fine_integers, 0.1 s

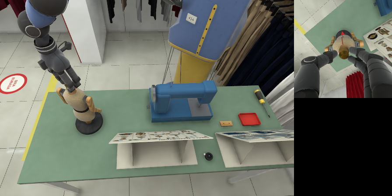R 899 -273 360, 0 -1 -100, -1 100 -1, 32, tips 0 -28 177, 15 27 178, -15 26 178. Base. Camera 1094 238 904, -49 -30 -82, -55 83 3
89913,-27339,36030,-142,31392,-136,3190,0,-2808,17655,1517,2651,17846,-1517,2613,17838,0,0,0

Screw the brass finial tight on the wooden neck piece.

90044,-27334,36053,-6573,30690,-124,3116,0,-2801,17583,1517,2636,17851,-1517,2603,17843,-2,3,0
